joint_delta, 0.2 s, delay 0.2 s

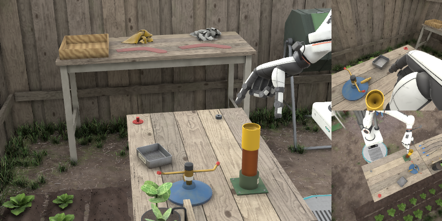R joints -55 15 92 -71 78 112, 562 428 296, 37 31 -87, 64 -77 0, 100, tips 21 -16 175, 21 148 176, 9 62 106, -14 57 93, -30 55 85. Torso joints 479. Base. Camera 911 1883 890, -3 -92 -38, -100 4 -3

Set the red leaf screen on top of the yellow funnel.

R548481542500452522473t500519501i500479502m500500500r500500500l500500500
